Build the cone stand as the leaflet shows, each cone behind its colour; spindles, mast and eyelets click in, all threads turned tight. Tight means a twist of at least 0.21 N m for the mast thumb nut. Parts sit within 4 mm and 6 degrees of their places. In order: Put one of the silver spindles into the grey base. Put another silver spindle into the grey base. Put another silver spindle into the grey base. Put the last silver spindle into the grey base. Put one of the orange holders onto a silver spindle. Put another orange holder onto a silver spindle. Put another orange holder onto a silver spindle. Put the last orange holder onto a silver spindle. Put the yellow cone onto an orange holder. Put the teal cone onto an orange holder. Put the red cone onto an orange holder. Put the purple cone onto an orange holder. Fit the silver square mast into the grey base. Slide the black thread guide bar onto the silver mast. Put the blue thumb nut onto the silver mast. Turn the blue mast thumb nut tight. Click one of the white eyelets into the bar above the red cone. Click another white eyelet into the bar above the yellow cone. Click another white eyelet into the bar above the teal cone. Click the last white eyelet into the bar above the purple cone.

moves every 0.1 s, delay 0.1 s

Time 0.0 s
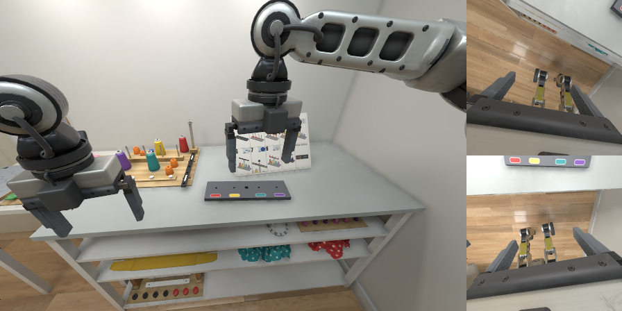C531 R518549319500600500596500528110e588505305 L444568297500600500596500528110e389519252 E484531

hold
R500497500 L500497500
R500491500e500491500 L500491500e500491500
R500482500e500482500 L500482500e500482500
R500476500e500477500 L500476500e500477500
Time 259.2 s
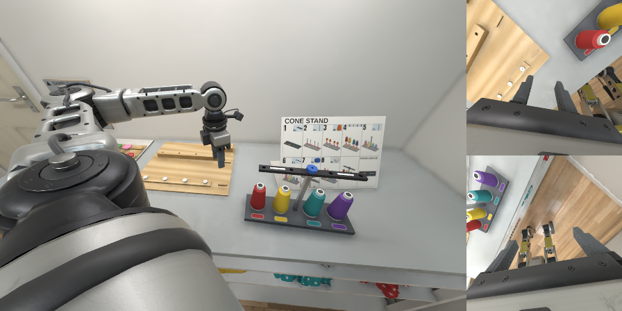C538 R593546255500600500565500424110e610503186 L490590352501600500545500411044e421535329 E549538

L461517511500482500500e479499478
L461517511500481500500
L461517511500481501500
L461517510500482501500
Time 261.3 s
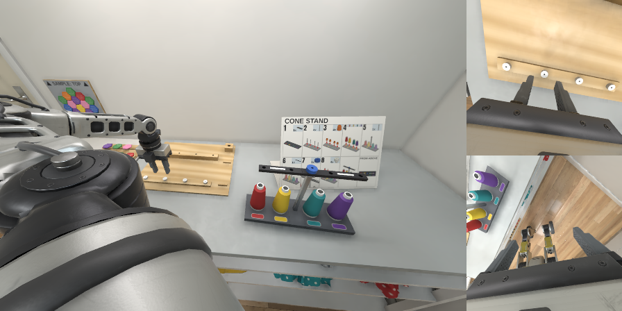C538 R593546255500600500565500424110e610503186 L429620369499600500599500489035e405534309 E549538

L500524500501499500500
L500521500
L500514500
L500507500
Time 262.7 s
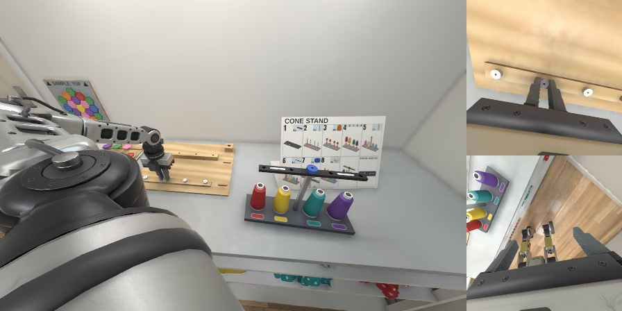C538 R593546255500600500565500424110e610503186 L429628369499600501600501490016e407535312 E549538

L507479498e495500492
L517475494e495499491
L528472491e497498494
L537471488e498497496
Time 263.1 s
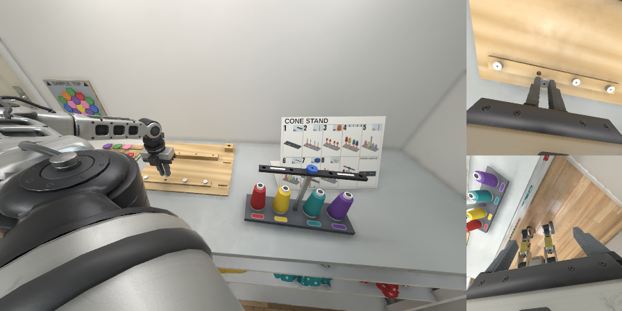C538 R593546255500600500565500424110e610503186 L434619368499600501600501490016e405534309 E549538

L541471486499501500500e500499500
L543473485
L545474485
L545475485
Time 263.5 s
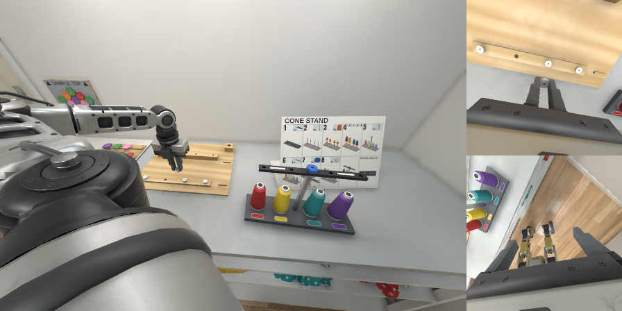C538 R593546255500600500565500424110e610503186 L454605361499600500599501489016e406533310 E549538

L545475486
L545475486500501499500
L545474485
L545474485
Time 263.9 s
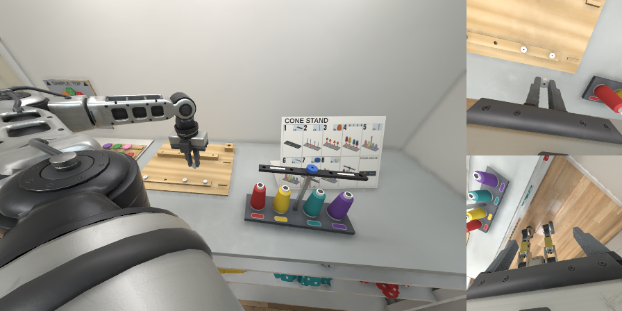C538 R593546255500600500565500424110e610503186 L471596356500600501599500489016e410534316 E549538

L544475485
L545475485499501500500
L545475485
L545475485
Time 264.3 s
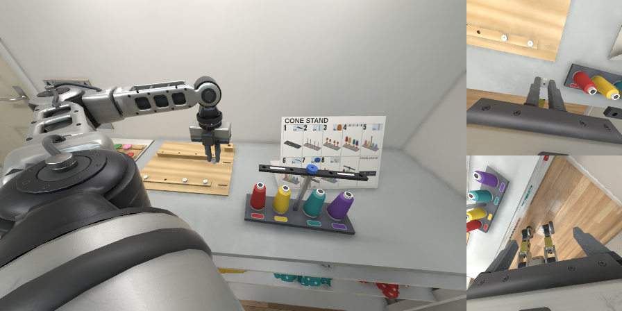C538 R593546255500600500565500424110e610503186 L493583348500600500599500488016e424535331 E549538

L545476485
Re500499500 L546477485e543494525
L545481485e544491521
L543486486500501499500
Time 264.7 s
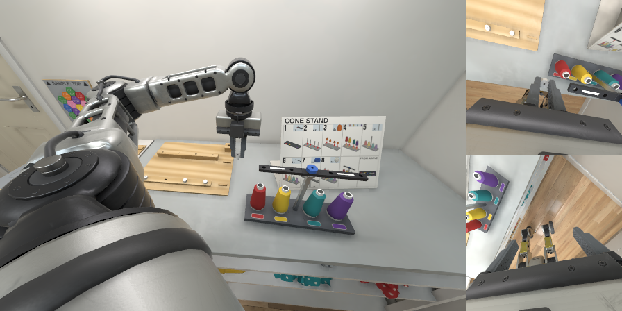C538 R593546255500600500565500424110e610503186 L510574343500600500599500488016e437535340 E549538

L537495488
L531503490
L521511493
L512516496
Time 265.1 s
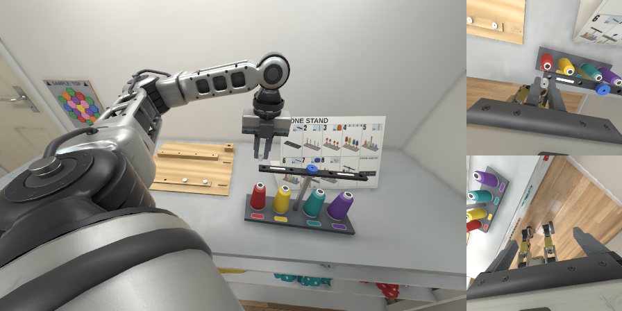C538 R593546255500600500565500424110e610502186 L526574338500600500599500487016e455533346 E549538

L505513499
L501507500
hold
hold
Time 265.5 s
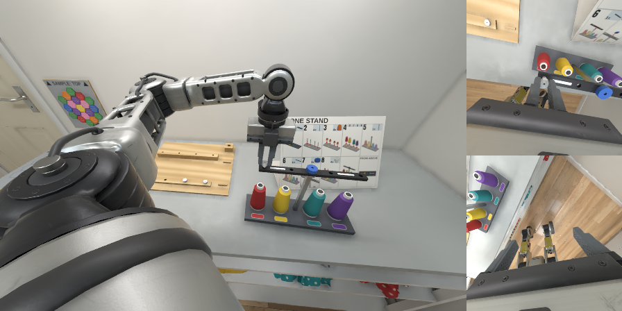C538 R593546255500600500565500424110e610502186 L527578337500600500599500487016e456534346 E549538

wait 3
L500501501500501501500
L500503501
L500505500
L500506500
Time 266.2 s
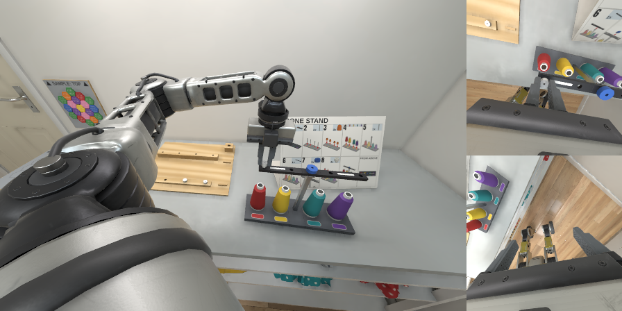C538 R593546255500600500565500424110e610503186 L527579337499600500599500486016e457535346 E549538

L500506500
L500504500
hold
L500501500
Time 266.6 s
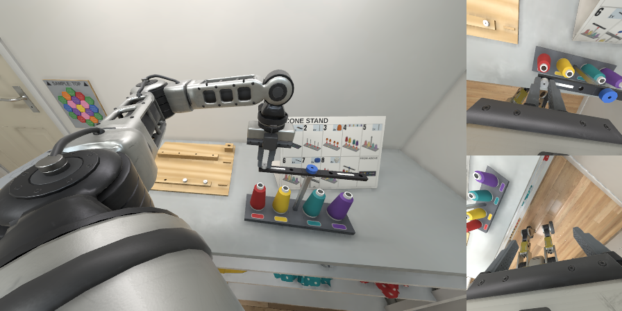C538 R593546255500600500565500424110e610503186 L527580338500600500599500486016e456535346 E549538

hold
hold
L500503500
L500506500
L501508500
L501511500500500500500
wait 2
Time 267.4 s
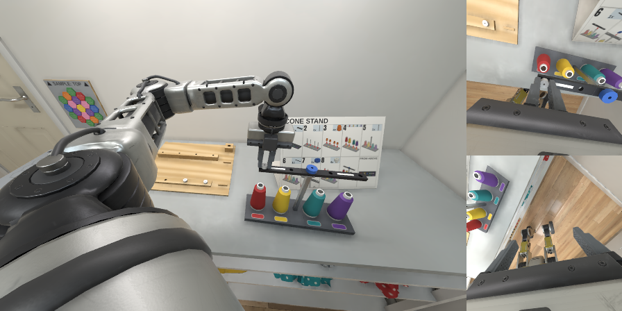C538 R593546255500600500565500424110e610503186 L528581338500600501599500486016e457536346 E549538

L500505501
L500501500
L500498500
L500497500
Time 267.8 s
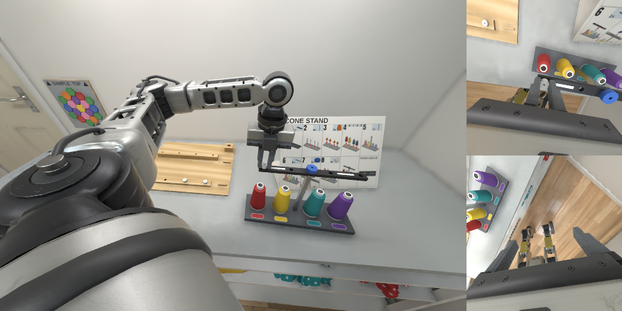C538 R593546255500600500565500424110e610503186 L527581337500600500599500486016e456536346 E549538

hold
hold
hold
L500500500500500500513
